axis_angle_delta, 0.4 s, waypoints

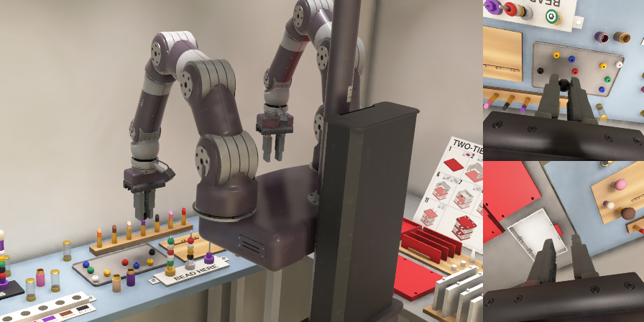R 386 -337 241, -1 0 -100, 41 91 0, 26. L 454 74 154, 1 0 -100, 15 99 0, 17. Base. Camera -883 1168 902, 64 -69 -33, -72 -69 5

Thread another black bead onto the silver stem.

right position: 0.0 0.0 0.0
left position: -7.1 -6.3 -0.2; rotation: -0.05 0.15 -0.99 2.9; gripper: 1.1
base: 0.0 0.0 0.0
